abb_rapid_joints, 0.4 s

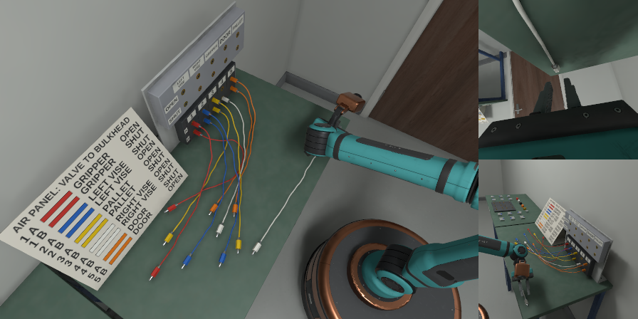R joints 1 -10 124 -57 74 109, 533 -184 52, 3 -80 -59, 100 4 0, 23. Camera 429 518 897, 29 -39 -87, -78 -62 2
MoveAbsJ [0.5,-9.5,124.2,-56.9,73.5,108.9], vmax, fine, tool0;
g_MoveTo 23.4;

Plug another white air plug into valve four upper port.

MoveAbsJ [0.6,-8.5,128.1,-61.9,70.4,113.2], vmax, fine, tool0;
